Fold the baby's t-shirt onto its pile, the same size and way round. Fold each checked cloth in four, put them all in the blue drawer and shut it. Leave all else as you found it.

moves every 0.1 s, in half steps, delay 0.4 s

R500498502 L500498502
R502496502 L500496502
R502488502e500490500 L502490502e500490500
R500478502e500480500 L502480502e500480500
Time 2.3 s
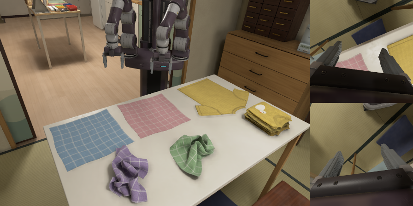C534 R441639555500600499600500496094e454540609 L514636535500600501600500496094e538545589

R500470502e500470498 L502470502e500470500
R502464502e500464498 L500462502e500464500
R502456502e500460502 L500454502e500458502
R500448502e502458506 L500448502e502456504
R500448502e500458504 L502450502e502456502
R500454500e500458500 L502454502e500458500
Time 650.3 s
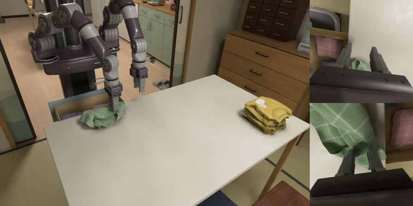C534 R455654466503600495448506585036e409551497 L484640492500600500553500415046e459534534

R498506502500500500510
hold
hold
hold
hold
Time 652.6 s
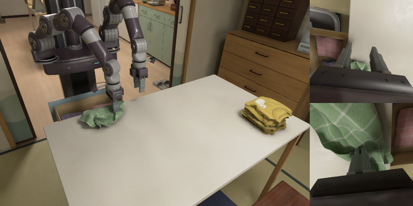C534 R457658464503600494448506585004e410555495 L484640492500600500553500415046e459534534

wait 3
R498492500
R496484500
R496478500
R496478498
R496480498
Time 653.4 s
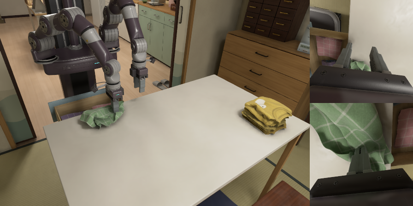C534 R457658464503600494448507585003e410555495 L484640492500600500553500415046e459534534

R496482498
R496480500
R496482500
R496488500
hold
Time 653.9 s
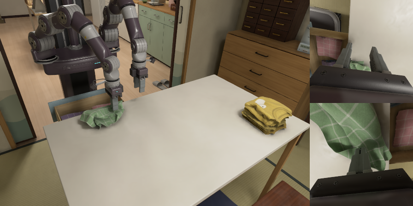C534 R456653463503600494448507585003e409552496 L484640492500600500553500415046e459534534

hold
hold
hold
R494496498
R490492494
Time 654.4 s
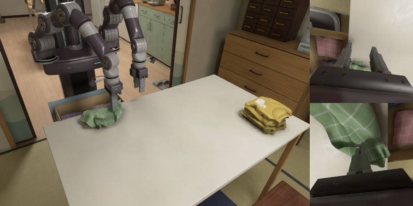C534 R456650463503600494448507585003e408550496 L484640492500600500553500415046e459534534

R484488488
R480484484
R474480480
R470478476
R468476474 L494498498
R466476472 L490500496
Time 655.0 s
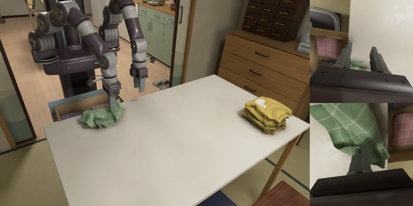C534 R453648460503600494448507585003e406548495 L484640492500600500553500415046e459534534

R466476472 L484502490
R468478476 L480502486
R474480478500500500500 L474504482
R478482482 L470506480
R482486488 L466506478
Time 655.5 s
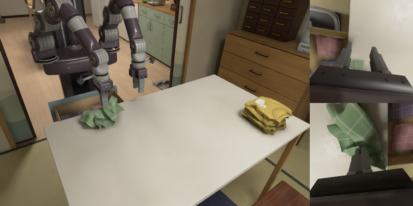C534 R445642454503600494448507585003e401544493 L482640491500600500553500415046e459534534

R488490492 L464506476
L464508476
R498498500 L466508476
L468506476
L468506478
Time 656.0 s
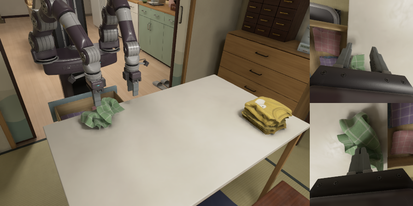C534 R439638449503600494448507585003e396541491 L475642485500600500553500415046e455536530

L472506482
L476504486
L484502490
L490500494
L494500498
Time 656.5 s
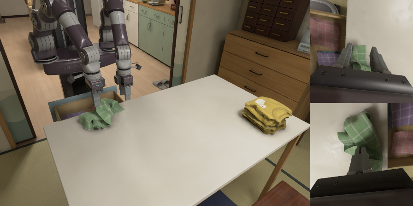C534 R439638448503600494448507585003e395541491 L466645478500600501553500415046e451538526

hold
hold
L500498502
hold
hold
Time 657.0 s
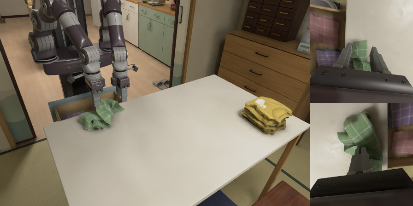C534 R439638448503600494448507585003e395541491 L463645476500600500553500415046e449540524

L500498502
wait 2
R496498500 L500500500500504500500
R494496500 L498502500500510500497
R494496500 L496502500500518500500
R494496500 L496504498500522500500
R494498498 L496506496500528500500
R494498498 L496508496500534500500
